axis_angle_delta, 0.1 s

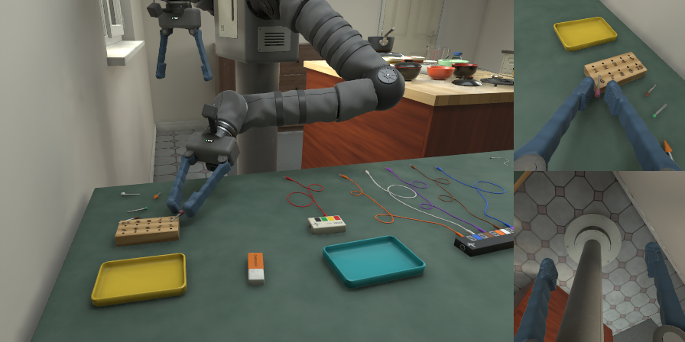R 290 178 211, 0 0 -100, 78 -62 0, 124. L 391 571 33, 61 61 -50, 71 -71 0, 16. Camera 486 1138 336, -36 -85 -39, -92 39 1

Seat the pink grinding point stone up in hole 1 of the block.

left position: -0.1 0.1 -0.8
